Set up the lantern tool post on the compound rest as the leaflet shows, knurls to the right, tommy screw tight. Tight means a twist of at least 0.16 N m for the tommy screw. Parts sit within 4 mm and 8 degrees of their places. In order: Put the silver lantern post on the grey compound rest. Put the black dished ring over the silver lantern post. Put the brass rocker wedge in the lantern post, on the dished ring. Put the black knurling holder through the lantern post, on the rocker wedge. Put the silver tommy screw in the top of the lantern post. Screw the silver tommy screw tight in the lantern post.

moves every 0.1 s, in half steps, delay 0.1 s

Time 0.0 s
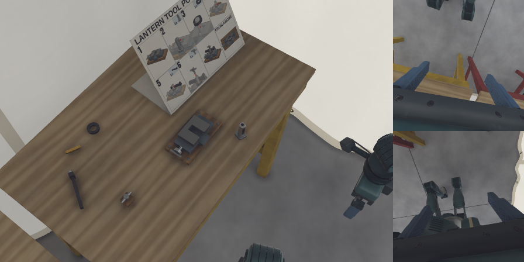C559 R598742350500600500554500584110e667707370 L531753299500600500446500416110e520731233

hold
B503500498
B510500492
B520500484
B530499477
B539499470
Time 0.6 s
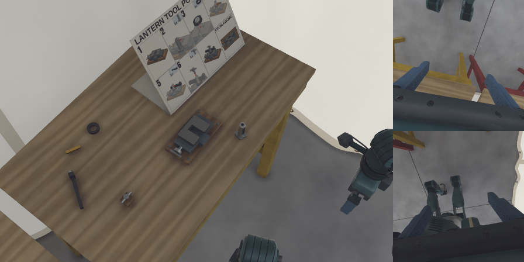C559 R596741353500600500557500582110e666707371 L528752305500600500443500418110e516731238

B548498463
B555498456
B561497452
B565497449
B568496447
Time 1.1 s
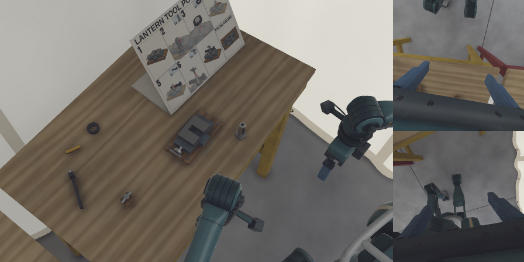C559 R587742375500600500569500573110e660707381 L512752338500600500431500427110e492731270

B569496445
B569496445
B569496446
B566497448
B562497451
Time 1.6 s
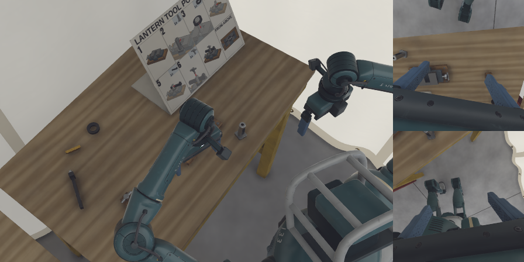C559 R581742405500600500582500558110e653707396 L500753383500600500418500443110e467731321

B555498456
B548498462
B541498468
B532499475
B522500482
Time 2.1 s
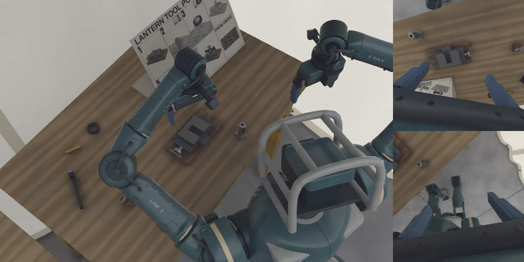C559 R580742427500600500589500545110e650707409 L497753418500600500411500455110e454731363

B512500490
hold
hold
hold
hold
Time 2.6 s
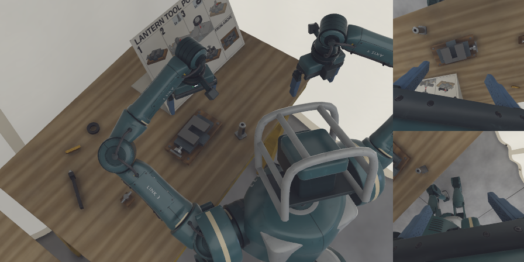C559 R580742430500600500590500543110e650707411 L497752423500600500410500457110e453731373

hold
hold
hold
R509500508 L511508501500500500460e503492497
R518500518 L524518505500498500460e509482495
R535500534 L546536509500496500460e518472499
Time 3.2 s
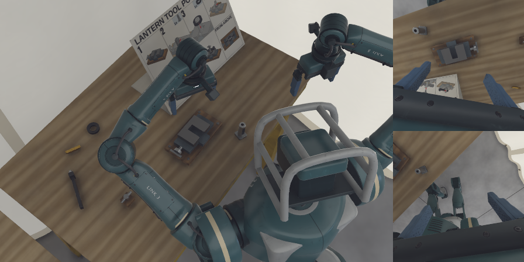C559 R581742431500600500590500543110e650707411 L498754423500600500410500457100e453731372

R551500548 L565552515500494500460e528466504
R568502564 L582566518500492500463e536478525
R577502573 L593574521500490500500e542498544
R572500569 L600580523499490498500e550510556
R560500558e518520503 L598580522501490498500e554514557
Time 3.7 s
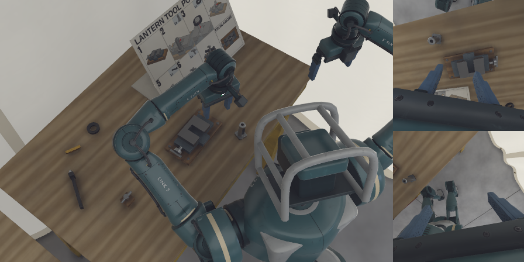C559 R597742447499600500590501543110e658715415 L518770428499600500413499451055e461725377

R543500540e509506495 L587572519502492499500e551520554
R526500524e504498493 L571564515502494499500e543528548
R512500511 L547548511499496498500
L524532505
L509516502
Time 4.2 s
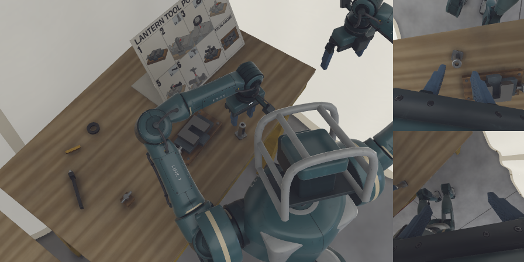C559 R605742454499600500590501543110e661718414 L537786432500600499416499446050e473731390

hold
hold
hold
L500510500502502499490
L500522500
L500540500500502500500
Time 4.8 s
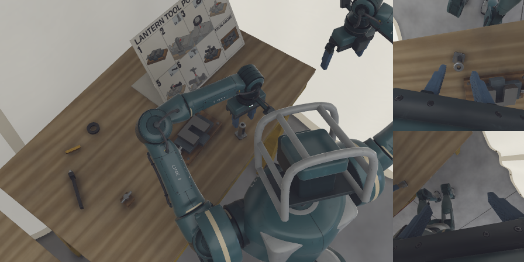C559 R605742454500600500590500543110e661718414 L537789432500600500415500447044e473732391

L500552500500502500500
L500556500
L500550500
L500534500
L500520500
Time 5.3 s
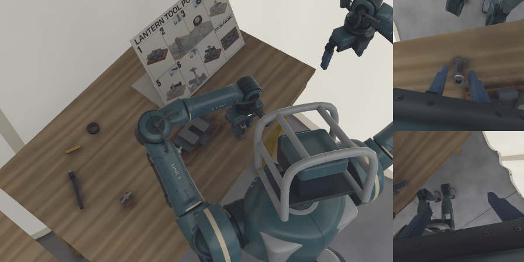C559 R605742454500600500590500543110e661718414 L537802432500600500415500448040e472738394

hold
L500504500
L500500500
L500500500500500500473
hold
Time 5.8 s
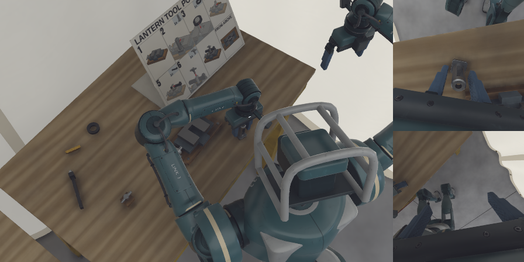C559 R605742454500600500590500543110e661718414 L537804432500600500415500448040e472739394

hold
hold
hold
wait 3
L500488500500498500500
L496478499500492500500
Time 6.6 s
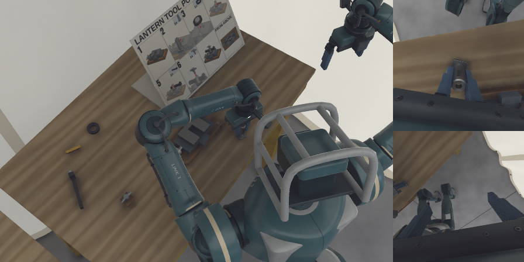C559 R605742454500600500590500543110e661718414 L537804432500600500415500447022e472739394

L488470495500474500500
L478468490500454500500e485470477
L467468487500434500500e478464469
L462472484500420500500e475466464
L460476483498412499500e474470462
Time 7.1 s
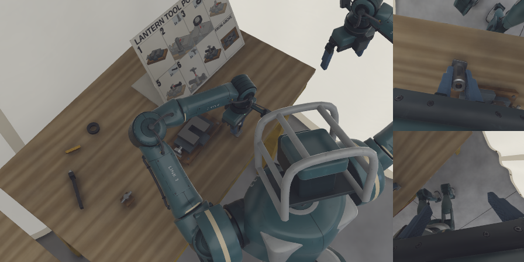C559 R605742454500600500590500543110e661717414 L532796430500600501442501419022e469733390

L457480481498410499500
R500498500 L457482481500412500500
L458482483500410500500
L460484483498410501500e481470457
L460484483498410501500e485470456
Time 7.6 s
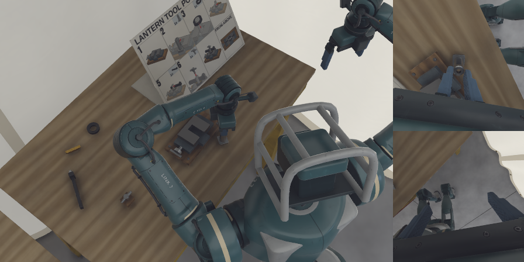C559 R605742454500600500590500543110e661717414 L521791425501600501520500402013e462726379

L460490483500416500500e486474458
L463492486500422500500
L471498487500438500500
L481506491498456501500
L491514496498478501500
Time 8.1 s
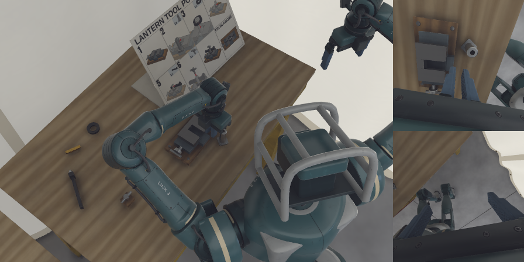C559 R605742454500600500590500543110e661717414 L511789421501600501577500437013e458720369

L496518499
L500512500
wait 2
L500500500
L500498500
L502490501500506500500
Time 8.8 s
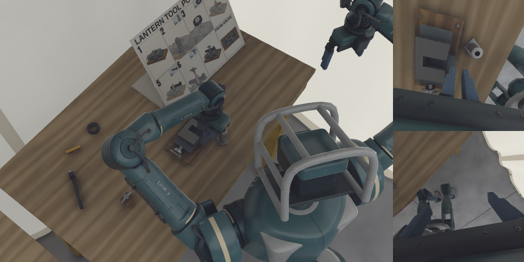C559 R605742454500600500590500543110e661717414 L511792421500600500581500441013e458720369

L509480504500514500537
L524476510500536500500
L535478515501556502500
L540486517502568501500e523504531
L540494516500566500500
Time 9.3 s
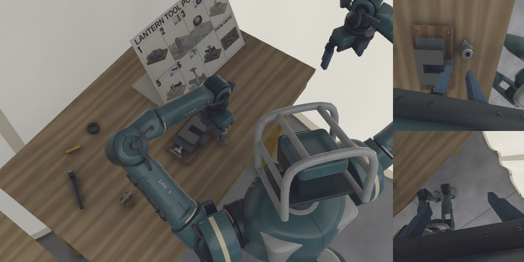C559 R605742454500600500590500543110e661717414 L515787422500600500564500423034e460721372

L529504513500548500500
L517510508500528500500
L507508502500514500500
hold
hold
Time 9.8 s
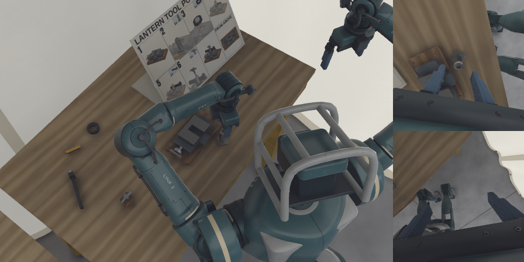C559 R605742454500600500590500543110e661717414 L522787425500600500530500405050e464723378

L500510500499498498490
L501524502
L501542502
L502554499
L502556499
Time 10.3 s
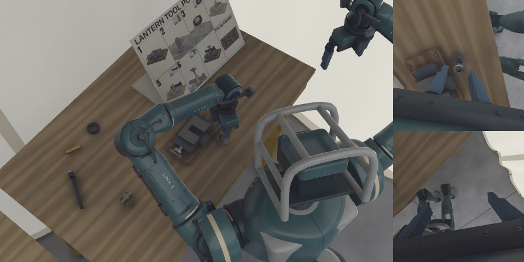C559 R605742454500600500590500543110e661717414 L522792425500600500531500405040e463725379

L500550500e501514512
L500534500
L500520500
hold
hold
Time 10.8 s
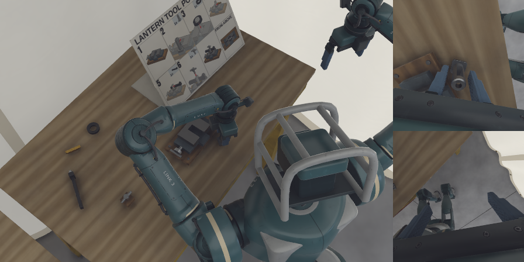C559 R605742454500600500590500543110e661717414 L522803425500600500531500405040e463729382

hold
L500500500500500500473
hold
hold
hold
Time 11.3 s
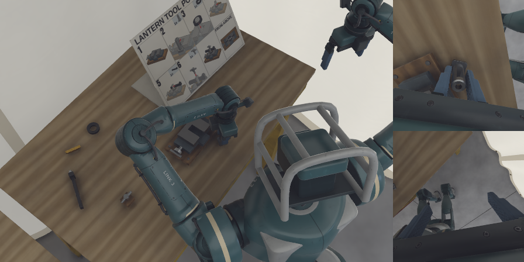C559 R605742454500600500590500543110e661717414 L522804425500600500531500405024e463729382

hold
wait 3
L500486500500498500500
L498470499500496500500
L488448495502482499500
L476436490500462500500
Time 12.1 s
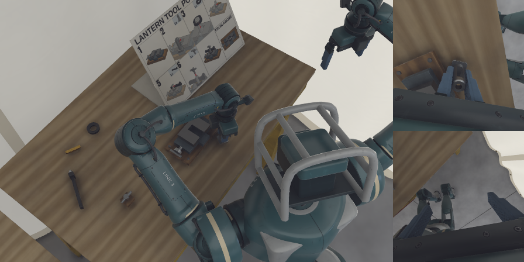C559 R605742454500600500590500543110e661717414 L521800425500600500533500406022e463728381

L465442485500442500500
L458458483500430500500e484468451
L460480484498436501500e486476458
L469496488498450501500e490486472
L484512494500472500500e494498487
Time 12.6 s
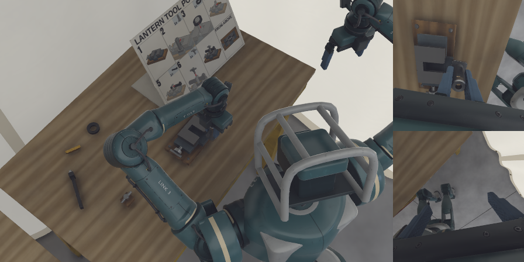C559 R605742454500600500590500543110e661717414 L512789421500600500576500435022e459720370

L495518497500490500500e496504499
L500514500e499504504
hold
L500500500
hold
L500500500
L496506499500502500500
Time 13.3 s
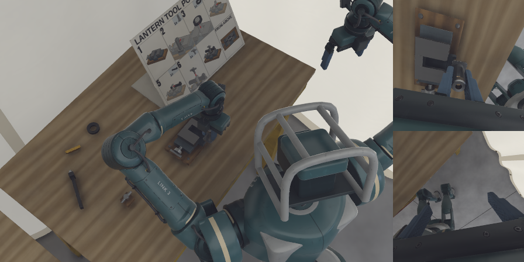C559 R605742454500600500590500543110e661717414 L511792421500600500581500442022e458720369

L489514499
L490514501
L493512504
L493506506
L493500504
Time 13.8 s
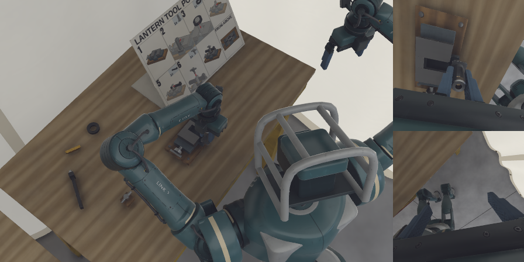C559 R605742454500600500590500543110e661717414 L509795421500600500581500441022e457722369

L495498504
L497498505
L497500503
L494500502
hold
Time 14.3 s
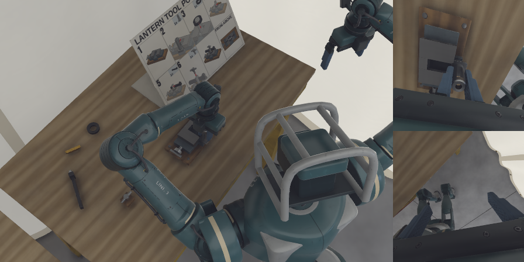C559 R605742454500600500590500543110e661717414 L507795422500600500581500441022e456722369

L497498503
hold
hold
hold
L490500507
L478500517
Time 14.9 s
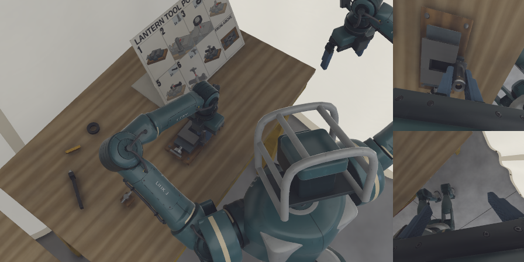C559 R605742454500600500590500543110e661717414 L507795423500600500581500441022e456723369

L467500524
L464498525
L471498521
L481500514
L490500507
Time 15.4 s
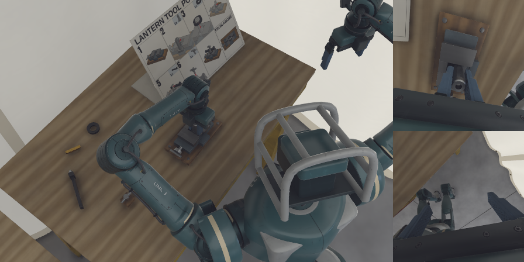C559 R605742454500600500590500543110e661717414 L499795428501600500581500441022e454725369

hold
hold
hold
L500500500500500500515
hold
hold
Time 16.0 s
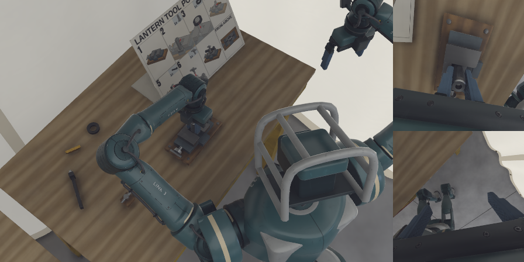C559 R605742454500600500590500543110e661717414 L498795429501600500581499441022e454726369

hold
L500494500
L500480500
L500458500e507480488
L500438500
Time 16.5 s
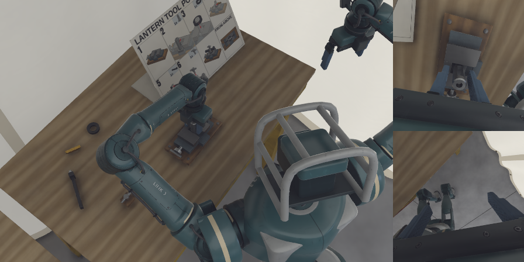C559 R605742454500600500590500543110e661717414 L498793429501600500581499441037e454725369

L488436501500500500528
L468450503
L439474505
L409500508
L387520512
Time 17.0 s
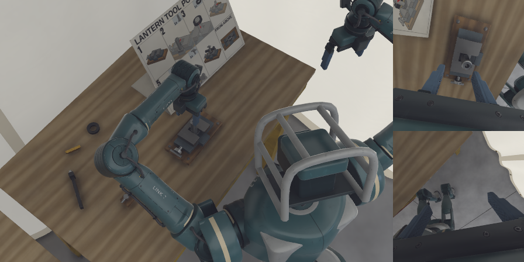C559 R605742454500600500590500543110e661717414 L491780429501600500581499441058e453722364

L375528513e466532475
L374530511e471530479
L374530511e475532484
L375532513e479532493
L373530514
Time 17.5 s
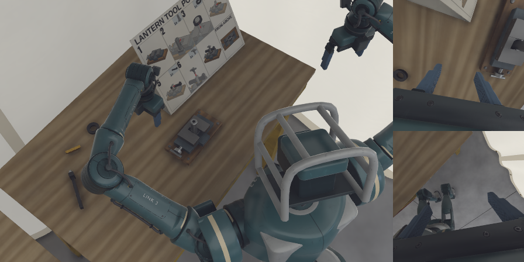C559 R605742454500600500590500543110e661718414 L459786432501600500581499441065e444731358

L374530511
L374532511
L381530512
L395528512
L422526510
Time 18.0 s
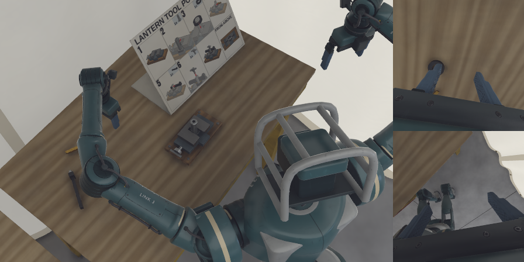C559 R605742454500600500590500543110e661717414 L426795435501600500581499441065e441741362

L452524508
L479518506
L493508504
hold
hold
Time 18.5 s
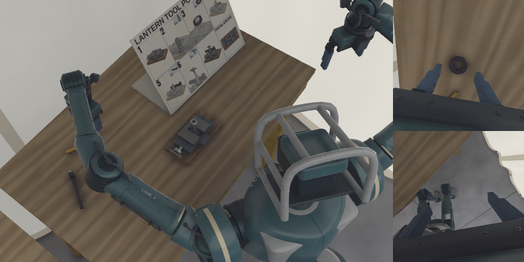C559 R605742454500600500590500543110e661717414 L414800437501600500581499441065e442746367

hold
hold
L500510500501500502491
L499522498
L499536496
L499542498
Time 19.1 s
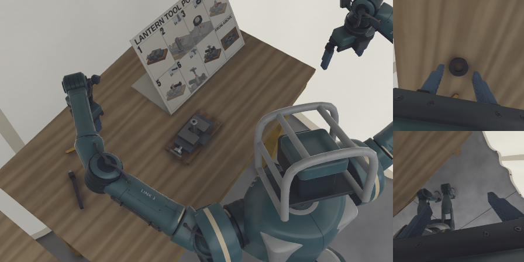C559 R605742454500600500590500543110e661717414 L414803437500600500581500441056e442746367

L500534500
L500520500
L500508500
hold
hold
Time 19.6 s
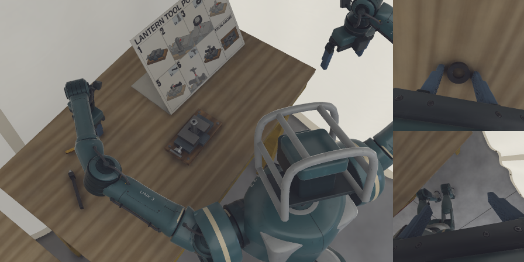C559 R605742454500600500590500543110e661717414 L414809436500600500581500441056e441749366

L500500500500500500479
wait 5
L500500500500500500492
hold
hold
hold
hold
L502488499
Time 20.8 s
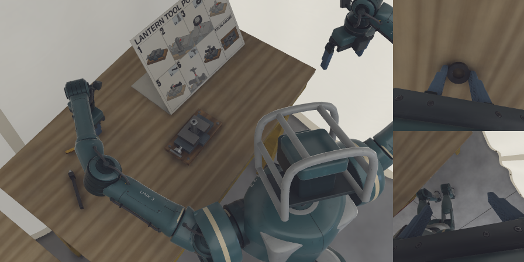C559 R605742454500600500590500543110e661717414 L414809436500600500581500441041e441749366

L508474498e503480495
L532460497
L563452494
L593454492
L611460489
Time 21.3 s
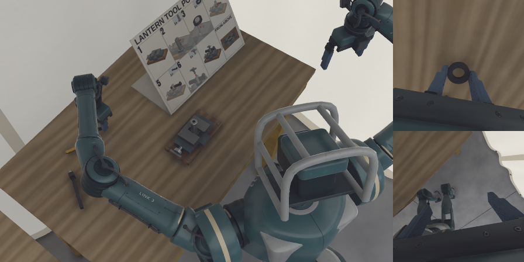C559 R605742454500600500590500543110e661717414 L423800436499600500581501441041e441744363

L619464488
L622464490e511464488
L624464489e518462497
L623464487e520464503
L621464488e524466510
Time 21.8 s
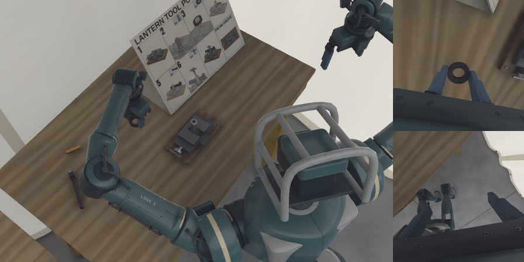C559 R605742454500600500590500543110e661717414 L455791433499600501581501441041e443734358

L622464490e528464517
L622464490e533464522
L619466488e538462524
L607472490
L591478492
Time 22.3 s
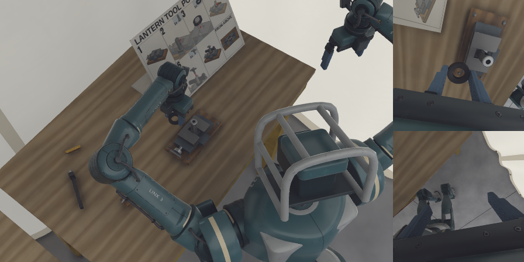C559 R605742454500600500590500543110e661717414 L487782430499600500581501441041e450724362

L563492494
L537504498
L514506498
hold
L500500500
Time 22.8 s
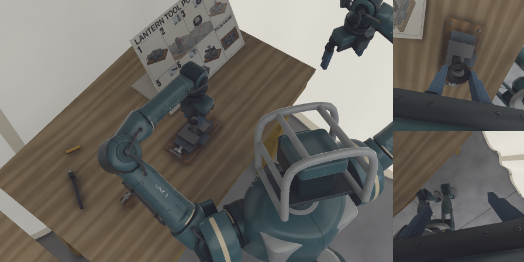C559 R605742454500600500590500543110e661717414 L499781428500600500581500441041e456721366

hold
hold
L499508502
L497516503
L499522502
L498522501
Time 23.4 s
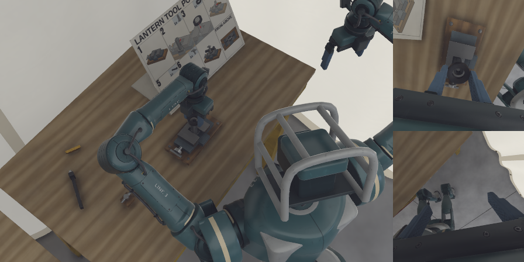C559 R605742454500600500590500543110e661717414 L498783429500600500581500441041e456722367

L500528500
L500538500
L500544500
L500542500
L500532500e500506506
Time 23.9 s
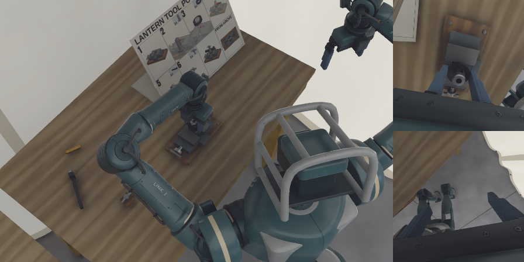C559 R605742454500600500590500543110e661717414 L498792429500600500581500441041e454725369

L500520500
L500508500
hold
L500502500
hold
L500502500500502500514
L500502500500502500513
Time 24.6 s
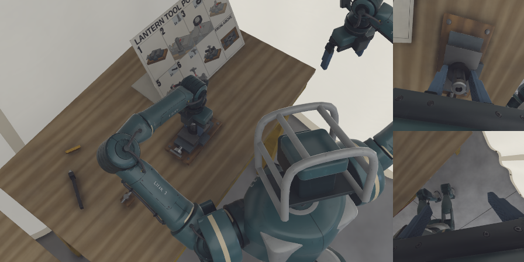C559 R605742454500600500590500543110e661717414 L498796429500600500581500441041e454726370

L500502500500500500500
hold
L500500500
L500490500
L498474501
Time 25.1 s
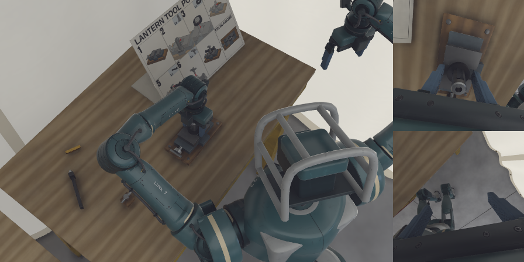C559 R605742454500600500590500543110e661717414 L498796429500600500581500441054e454726370

R500500500 L500448500
L498434501500500500481
L491440498
L476458496500504500500
L448482492500508500500e479504471
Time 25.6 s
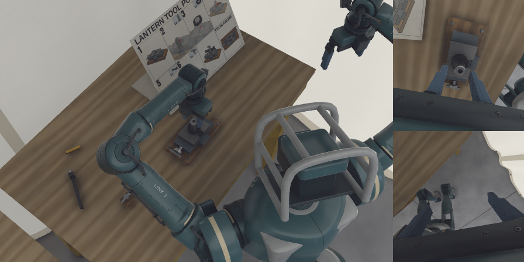C559 R605742454500600500590500543110e661717414 L497783429500600500580500441038e455722367

L418500488500510500500e466516460
L394512485498512501500e455528453
L382520482500516500500e453536451
L378522481500516500500e456538450
L376522482500516500500e461538453
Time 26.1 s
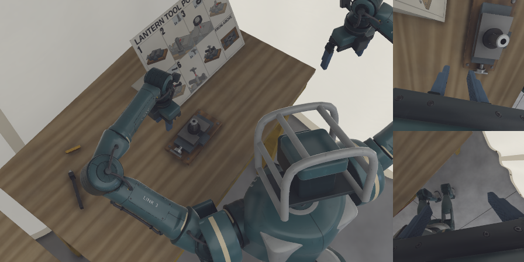C559 R605742454500600500590500543110e661717414 L472784425500600500573500432035e446728356

L376522482498516501500e469536459
L376522482501516502500e475534464
L377522484501516502500e479532471
L377522484501516502500e483528478
L377522484500516500500e488526487
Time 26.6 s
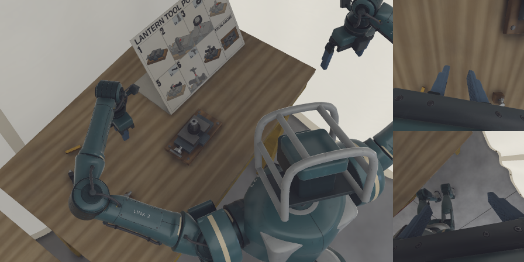C559 R605742454500600500590500543110e661717414 L439790420500600500562500422035e437737345

L376522482500516500500e490524495
L376522482501518502500e493522504
L379520483501516502500e496520516
L392520485501514502500e498518523
L412520490501512502500
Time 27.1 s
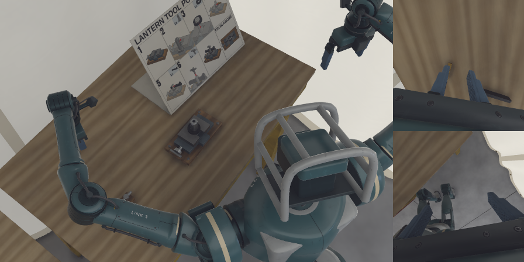C559 R605742454500600500590500543110e661718414 L406796415501600500550499414035e435744345

L442522494501508502500
L468518499501506502500
L488510501
hold
hold
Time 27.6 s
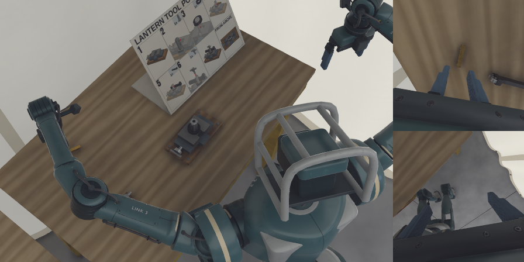C559 R605742454500600500590500543110e661717414 L395800414500600500545500411035e435747350

hold
L500510500500498500490
L500520500500496500500
L500534500500496500500
L500540500500496500500
L500532500
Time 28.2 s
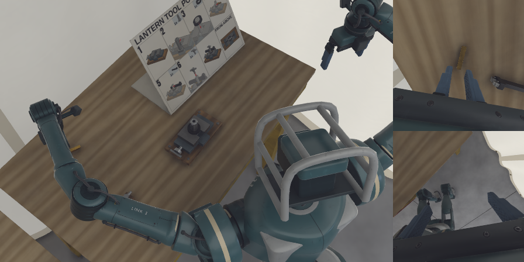C559 R605742454500600500590500543110e661717414 L395804414500600500547500412025e434749349

L500520500
hold
hold
L500500500500500500475
hold
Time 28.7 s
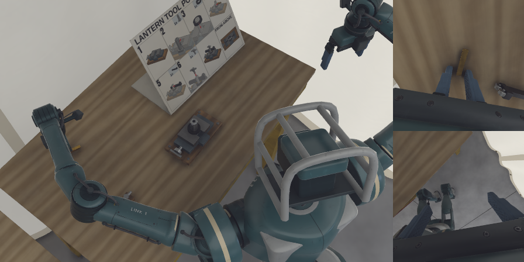C559 R605742454500600500590500543110e661717414 L395809414500600500548500412025e434751349

hold
hold
hold
hold
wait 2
L504486499
